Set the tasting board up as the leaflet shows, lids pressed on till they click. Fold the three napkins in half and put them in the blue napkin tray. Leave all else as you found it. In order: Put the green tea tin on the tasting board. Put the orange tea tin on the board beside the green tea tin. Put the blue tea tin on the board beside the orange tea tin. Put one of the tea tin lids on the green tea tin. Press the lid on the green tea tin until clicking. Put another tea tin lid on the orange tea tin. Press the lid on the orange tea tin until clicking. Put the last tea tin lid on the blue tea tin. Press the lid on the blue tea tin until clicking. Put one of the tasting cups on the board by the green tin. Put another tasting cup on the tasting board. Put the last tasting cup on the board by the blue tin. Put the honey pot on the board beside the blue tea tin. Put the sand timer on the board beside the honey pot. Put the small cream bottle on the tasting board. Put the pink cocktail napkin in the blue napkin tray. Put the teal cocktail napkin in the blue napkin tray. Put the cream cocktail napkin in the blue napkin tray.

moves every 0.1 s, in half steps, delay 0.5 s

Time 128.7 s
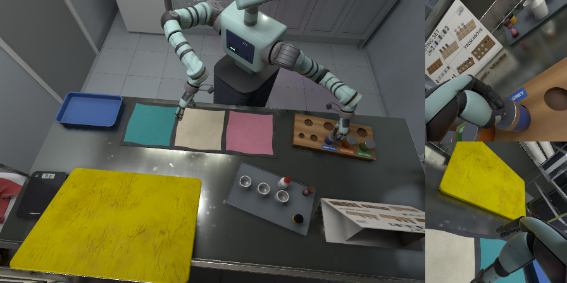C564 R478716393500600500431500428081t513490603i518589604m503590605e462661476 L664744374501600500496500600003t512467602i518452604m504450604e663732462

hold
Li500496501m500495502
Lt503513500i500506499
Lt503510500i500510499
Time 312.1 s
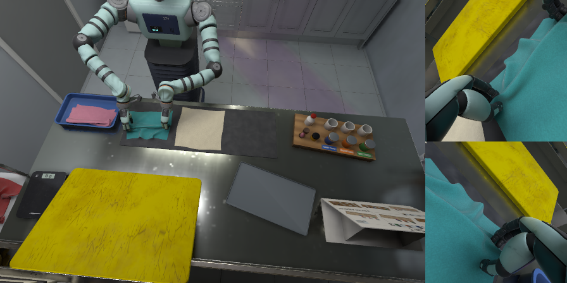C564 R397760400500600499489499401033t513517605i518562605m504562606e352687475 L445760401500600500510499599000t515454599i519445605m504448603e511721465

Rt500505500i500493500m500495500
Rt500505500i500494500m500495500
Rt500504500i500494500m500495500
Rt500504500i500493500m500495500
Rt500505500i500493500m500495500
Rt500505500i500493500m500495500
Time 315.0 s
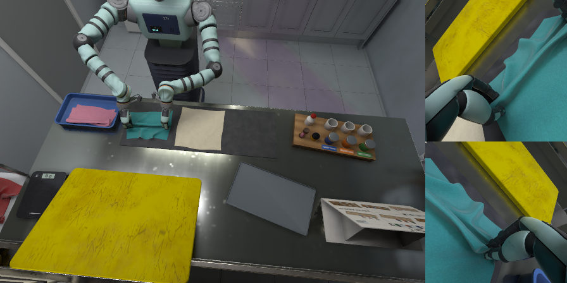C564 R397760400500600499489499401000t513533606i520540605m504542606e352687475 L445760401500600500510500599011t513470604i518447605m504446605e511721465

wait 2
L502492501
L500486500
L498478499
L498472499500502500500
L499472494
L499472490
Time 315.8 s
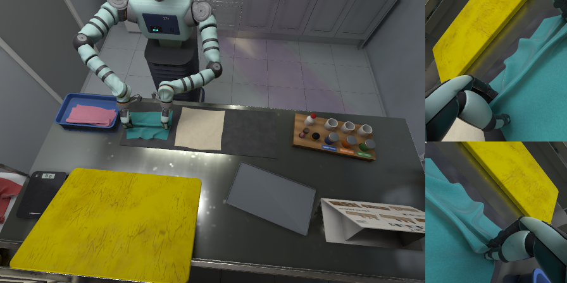C564 R397760400500600499489499401000t513533606i520540605m504542606e352687475 L445760401500600501510499599018t513476604i517445605m504445606e511721465

L497478483
L495486475
L494492469
L494496469
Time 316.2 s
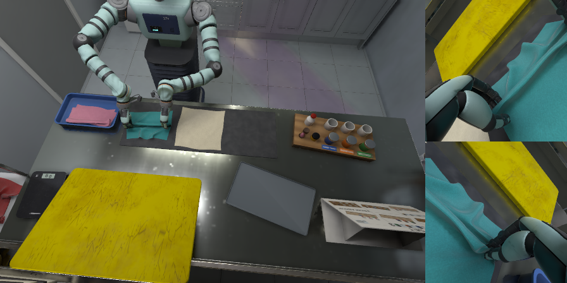C564 R397759400500600499489499401000t513533606i520540605m504542606e352687475 L445756400500600500511499599018t513476604i517445605m504445606e511718463

L493500471
L495504475
L497514483
L499522490
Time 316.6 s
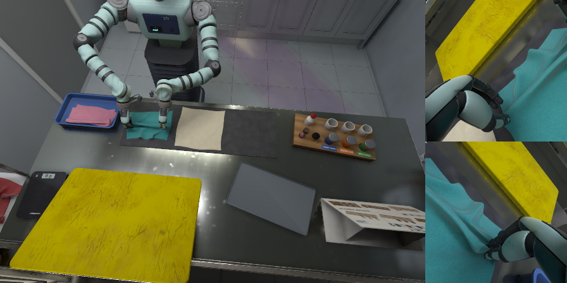C564 R397760400500600499489499401000t513533606i520540605m504542606e352687475 L444752395500600501511499599018t513476604i517445605m504445606e507715462

L499522497
L500518500
L501514503
L502510504
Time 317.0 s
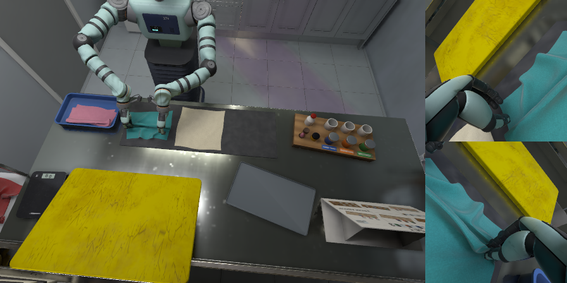C564 R397760400500600499489499401000t513533606i520540605m504542606e352687475 L443754389500600501511499599018t513476604i517445605m504445606e502714461

hold
hold
hold
hold
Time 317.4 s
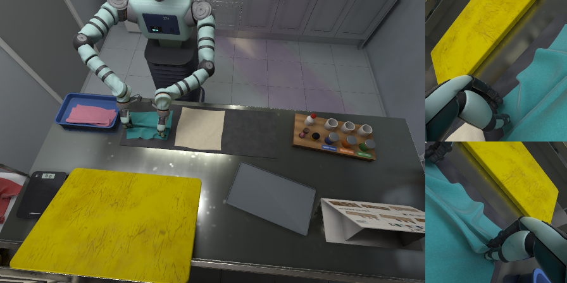C564 R397759400500600499489499401000t513533606i520540605m504542606e352687475 L443759388500600501511499599018t513476604i517445605m504445606e501716462

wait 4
L501498503
L501500503
L501500503
L501500503
hold
hold
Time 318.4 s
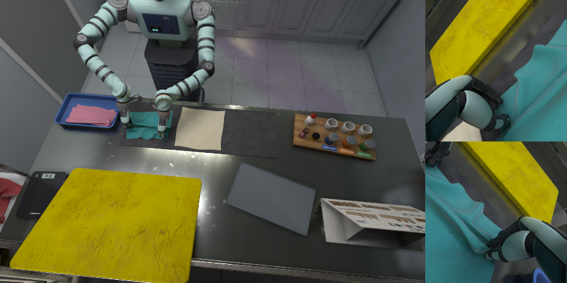C564 R397759400500600499489499401000t513533606i520540605m504542606e352687475 L443760388500600500511499599018t513476604i517445605m504445606e501716462

L501500503
hold
L500500500
L501500496
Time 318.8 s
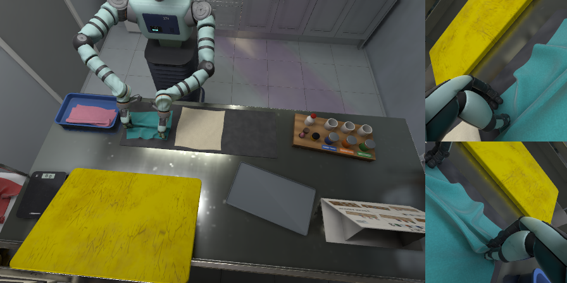C564 R397759400500600499489499401000t513533606i520540605m504542606e352687475 L443761388500600500511500599018t513476604i517445605m504445605e501717462

L499500490
L499500487
L499500487i501498500m500498500
L498502484
L499502483t500497500i501498501m499498500
L500502486t501495499m500499500
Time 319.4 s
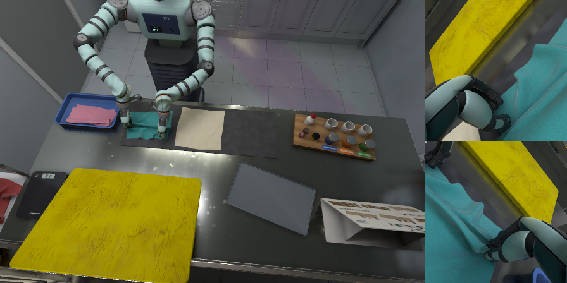C564 R397759400500600499489499401000t512533606i520540605m504542606e352687475 L443761386500600500511499599018t513477605i517446605m504446605e499716462

L500502486t501493499i500499500
L500502486t501492499i499498500m500501500
L501502488t501493499
L500504493t501492499
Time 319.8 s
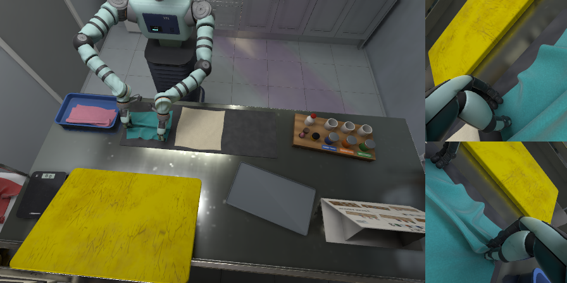C564 R397759400500600499489499401000t512533606i520540605m504542606e352687475 L442761383500600501511499599024t512481605i518445605m503444605e496714461

L500502493t501491498
Lt501490498
Lt501491498
Li500497501
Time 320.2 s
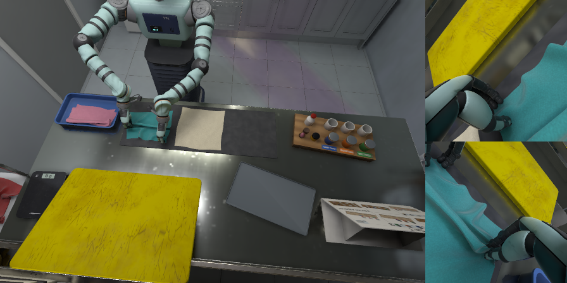C564 R397759400500600499489499401000t512533606i520540605m504542606e352687475 L442761380500600501511499599023t512480605i518445605m503445605e492713461

Lt500502501m500498501
Lt499505501
Lt499506501i501495501
Li501495502
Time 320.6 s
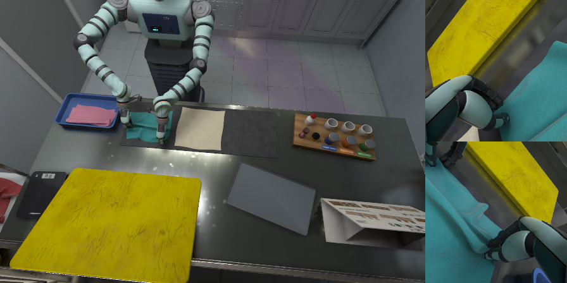C564 R397759400500600499489499401000t512533606i520540605m504542606e352687475 L442761379500600501511499599013t513472603i517447604m503446605e491712461

L501502503497500501500t500504501m500498501
L501502503490500501500i501495502m501497501
L501502503487500501500i501494501
L502502501487500501500m500499500
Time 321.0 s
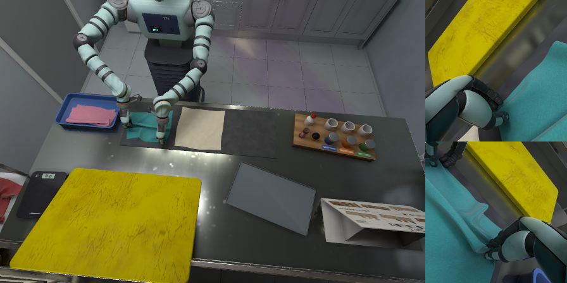C564 R396759400500600499489499401000t512533606i520540605m504542606e352687475 L442761379500600500511500599015t513474604i517447605m503446605e491712461

L501502498487500501500i500500499m500501499
L501502496489500502500i499503499
L501504491492500502500m500501500
L501504488493500500500
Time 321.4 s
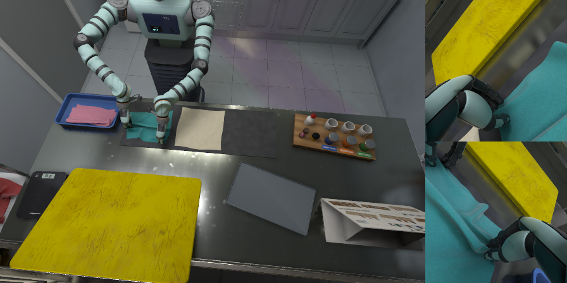C564 R396759400500600499489499401000t512533606i520540605m504542606e352687475 L442760379499600494511506599021t512476604i518443607m504443606e494714461

L501504488493500500500t501495499i500501500
L502504487493500500500t501491499
L500502486494500501500t501489498
L501502488t501488498
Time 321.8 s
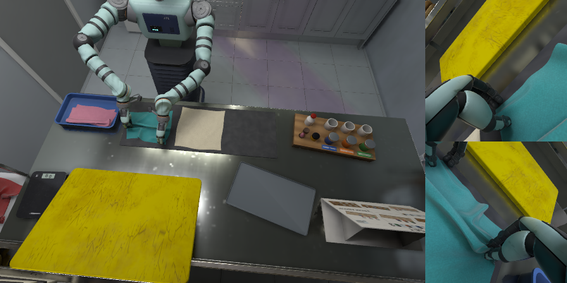C564 R397759400500600499489499401000t512533606i520540605m504542606e352687475 L441760377498599487511513599025t512482605i518444606m504444605e495715461

L500500493t501490498
Lt501493499
L500496500
Lt499502501
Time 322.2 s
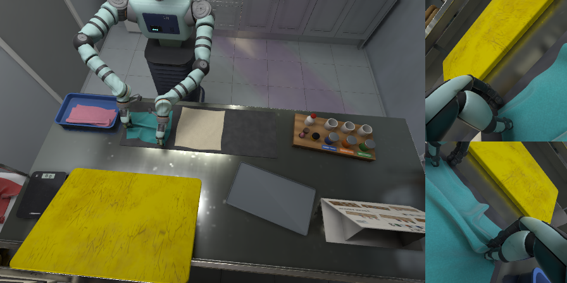C564 R396759400500600499489499401000t512533606i520540605m504542606e352687475 L441760375498599484511516598024t513481605i518445605m504445605e493714461

Lt499505501
L502496504
hold
hold
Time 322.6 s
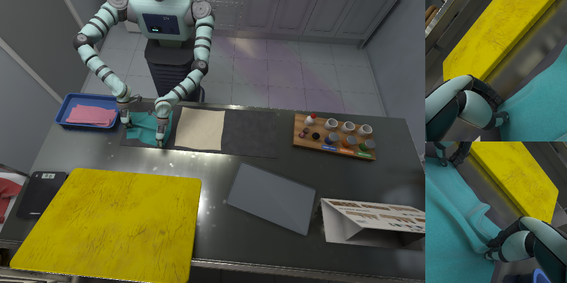C564 R396759400500600500489499401000t512533606i520540605m504542606e352687475 L441760373498599483511517598014t514471603i518445605m504445605e492714461

L502492504504500501500
L501486506508498498500t500502500
L501478506514498497500t500501500
L500474507516500498500
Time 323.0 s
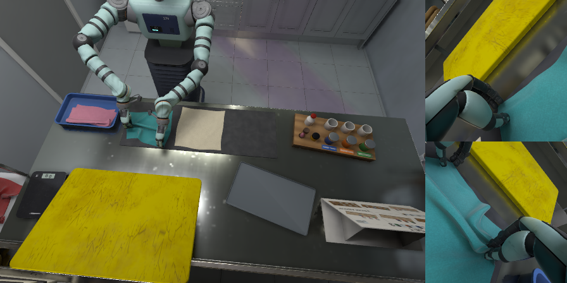C564 R396759400500600499489499401000t512533606i520540605m504542606e352687475 L441760373498598483511517598018t513475604i518445605m504445605e492714461

L500482507510500499500
hold
hold
hold
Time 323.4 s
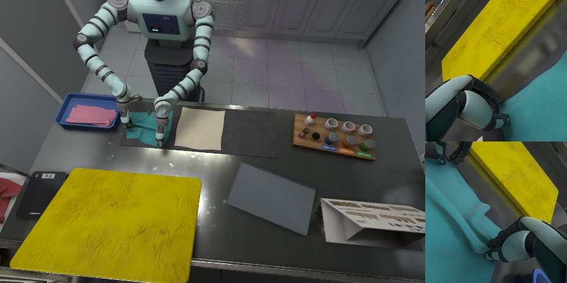C564 R397759400500600499489499401000t512533606i520540605m504542606e352687475 L441758373499599489510511599019t513477604i518445605m504445605e490711460

hold
hold
L503498507
hold
hold
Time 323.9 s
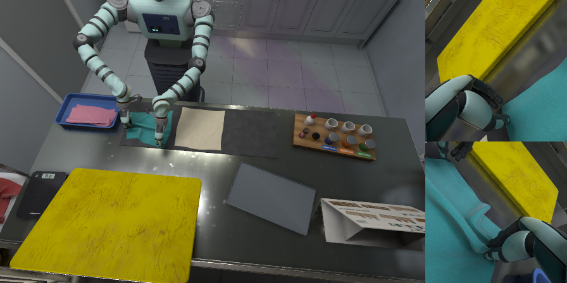C564 R397759400500600499489499401000t512533606i520540605m504542606e352687475 L441756374499600493510507599019t513477604i518445605m504445605e489709460

hold
L501488513507502500500t500506500i500494500m500494500
L502480523513502499500t500511500i500489500m500489500
L503482531510500499500t500516500i500484500m500485500
L506490538506500499500t500513500i500487500m500487500
L508496542
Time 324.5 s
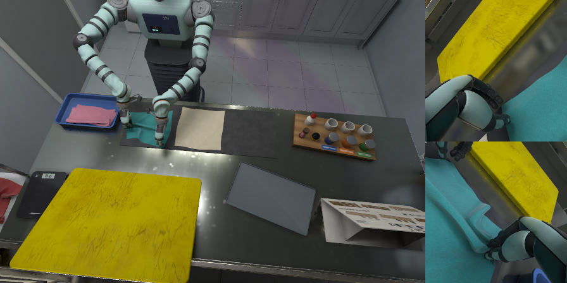C564 R397759400500600499489499401000t512533606i520540605m504542606e352687475 L441756374499600493510507599019t513477604i518445605m504445605e489710460

L507498543
L507496543
L508496542
L507498541
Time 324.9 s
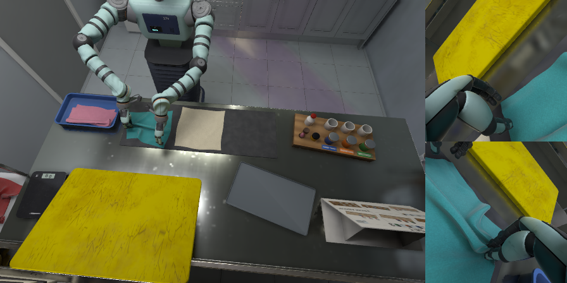C564 R396759400500600499489499401000t512533606i520540605m504542606e352687475 L442754379500600500511500599045t512489605i518432606m504432606e494711460

L505500539
L505506532e518508505
L502516526
L502520516
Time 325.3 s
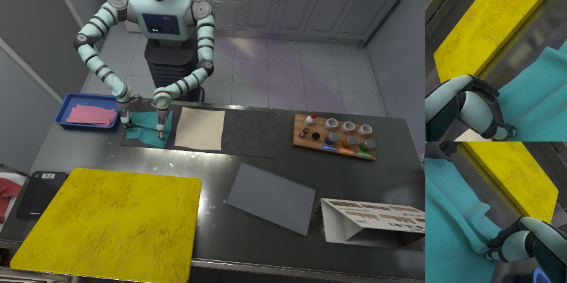C564 R397759400500600499489499401000t512533606i520540605m504542606e352687475 L443753388500600500511500599055t512494604i518427606m504426605e503716461

L502520508
L501514506
L501510506
hold
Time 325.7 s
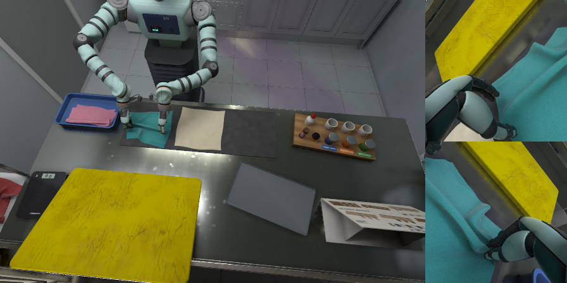C564 R397759400500600499489499401000t512533606i520540605m504542606e352687475 L444755395500600500511500599055t512495604i518427606m504426605e507719463

hold
hold
hold
hold
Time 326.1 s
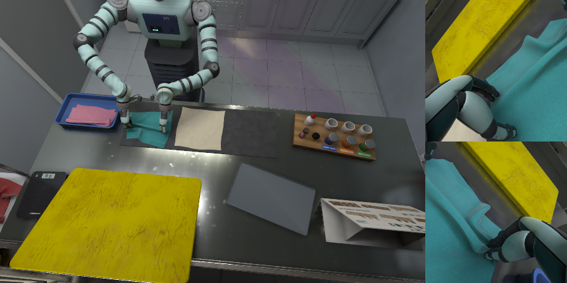C564 R397759400500600499489499401000t512533606i520540605m504542606e352687475 L444759397500600501511499599055t512495604i518427606m504426605e508721464

L500496500
hold
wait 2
L499498502
L499500502
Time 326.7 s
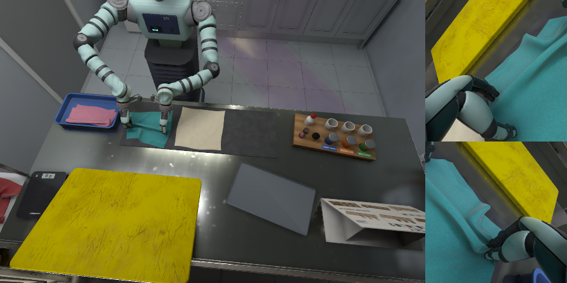C564 R397759400500600499489499401000t512533606i520540605m504542606e352687475 L444760397500600501511499599055t512495604i518427606m504426605e508721464

L501500503
L501500503
L501500503
L501502503
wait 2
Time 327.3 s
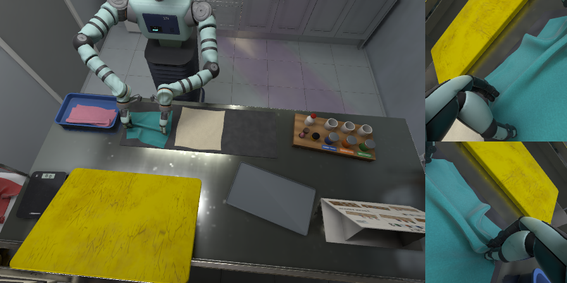C564 R397759400500600499489499401000t512533606i520540605m504542606e352687475 L444760396500600501511499599055t512495604i518427606m504426605e507721464

L501502503m499500500
hold
L501504503
hold
hold
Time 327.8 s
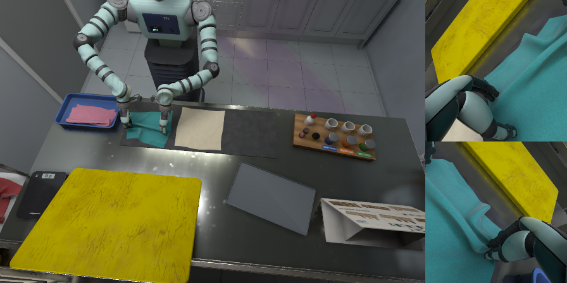C564 R396759400500600499489499401000t512533606i520540605m504542606e352687475 L444761397500600500511500599056t512495604i517427606m503426605e507721464

L502502501t500495500i500504500m500505501
hold
Lt500495500i500504500
Lt500495500i500504500m500505500
Li500505500
Lt500496500i500505500m500501500
Lt500496500i500505500
Lt500496500
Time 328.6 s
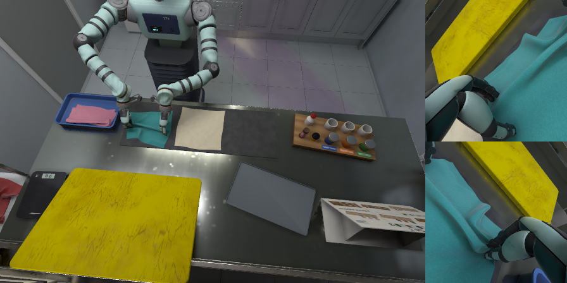C564 R396760400500600499489499401000t512533606i520540605m504542606e352687475 L444761396500600500511500599050t512491604i517429606m503427605e507721464

Lt500496500
Lt500496500
Lt500496500i500500499
Lt500496500
Lt500496500
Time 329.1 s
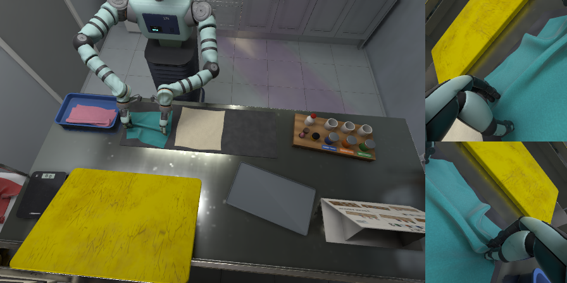C564 R396759400500600499489499401000t512533606i520540605m504542606e352687475 L444761396500600500511500599043t512486605i517432606m503428605e507721464

Lt500495500m500501500
hold
Lm500501500
Lt500494499
L502502501t500495499i500503501
Lt501487497i500508500m500504500
Lt502481495i500512499m500507500
Lt502482494i500513497m500508499
Lt501487496i500511498m500509499
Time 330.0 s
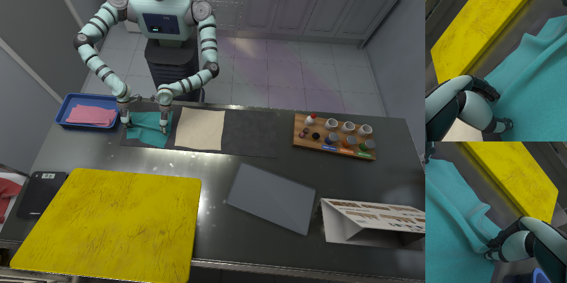C564 R396759400500600499489499401000t512533606i520540605m504542606e352687475 L444761397500600501511499599041t513484605i517432605m503426605e507721464

L501496503500500500500t499511504i500498502m500499501
Lt498511505i500499502m500497501
Lt499508504i500501501
Lt499500501i500505500
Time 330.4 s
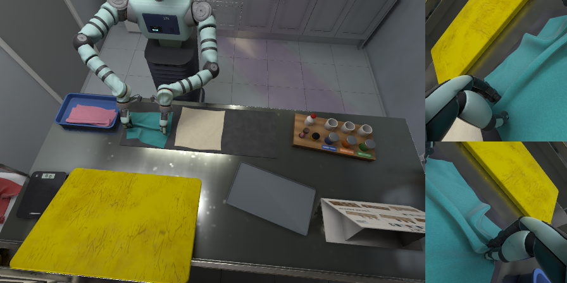C564 R396759400500600499489499401000t512533606i520540605m504542606e352687475 L444761396500600500511500599017t514466601i517443604m504429605e507721464

Lt500497500i500504500
Lt500496500i500505500
Li500505500
Lt500497500i500505500
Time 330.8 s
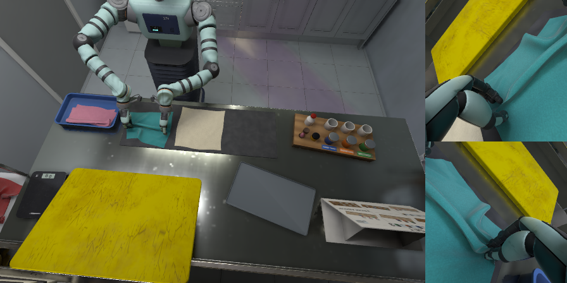C564 R397759400500600499489499401000t512533606i520540605m504542606e352687475 L444761396500600500511500599022t513472604i517445605m503430605e507721464

Lt500497500i500505500m500499500
Lt500497500i500505500
Lt500497500i500506500
Lt500496500i500507499
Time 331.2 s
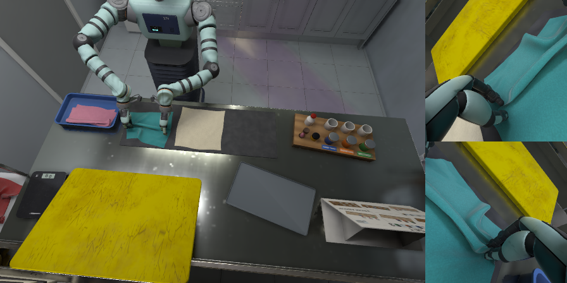C564 R397759400500600499489499401000t512533606i520540605m504542606e352687475 L444761396500600500511500599016t513469604i517451605m503430605e507721464

Lt500495500i500507498
Lt500494499i500503499
Lt500491497i499508497m500503500
Lt501483493i498514494m500506499
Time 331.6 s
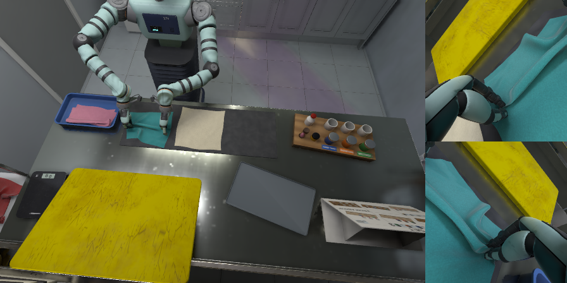C564 R397759400500600499489499401000t512533606i520540605m504542606e352687475 L444760396500600500511500599013t513467605i518455606m503429605e507721464

Lt502476489i498518492m500509499
hold
Li498517492
hold
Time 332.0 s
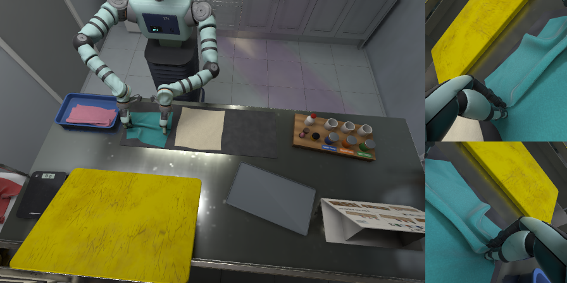C564 R397759400500600499489499401000t512533606i520540605m504542606e352687475 L444760396500600500511500599011t513467606i518456606m503429605e507721464

Lt507486494
Lm500501500
hold
Lt506491497
